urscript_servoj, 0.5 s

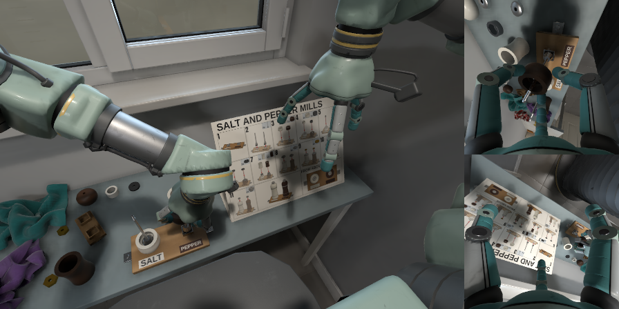R joints 119 63 -84 124 -113 139 103, 337 -303 332, 0 0 -100, 0 100 0, 142, tips 0 -82 147, 71 41 147, -71 41 147. L joints 112 -5 -116 117 -120 91 -54, 390 -21 125, 31 21 -93, -77 -51 -38, 53, tips 0 28 147, 33 -20 146, -32 -19 146. Torso joints 327. Base. Head -21 44. Camera 102 -32 586, 67 -26 -70, -36 -93 0
servoj([2.0834, 1.0998, -1.4616, 2.1616, -1.9689, 2.4245, 1.8062]) # right
rq_move(0) # right
set_thumb([0.000, -0.082, 0.147]) # right
set_index([0.071, 0.041, 0.147]) # right
set_middle([-0.071, 0.041, 0.147]) # right
servoj([1.9518, -0.0895, -2.0163, 2.0405, -2.0887, 1.5838, -0.9444]) # left
rq_move(160) # left
set_thumb([0.000, 0.028, 0.147]) # left
set_index([0.033, -0.020, 0.146]) # left
set_middle([-0.032, -0.019, 0.146]) # left
set_torso([0.327])
set_base([0.000, 0.000, 0.0000])
set_head([-0.3668, 0.7700])

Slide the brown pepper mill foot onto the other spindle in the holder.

servoj([2.0841, 1.1005, -1.4604, 2.1635, -1.9679, 2.4249, 1.8074]) # right
servoj([1.8882, -0.1125, -2.0706, 2.0287, -2.1526, 1.5562, -0.8926]) # left
rq_move(186) # left
set_index([0.024, -0.018, 0.144]) # left
set_middle([-0.023, -0.017, 0.145]) # left
set_base([0.000, 0.000, -0.0001])
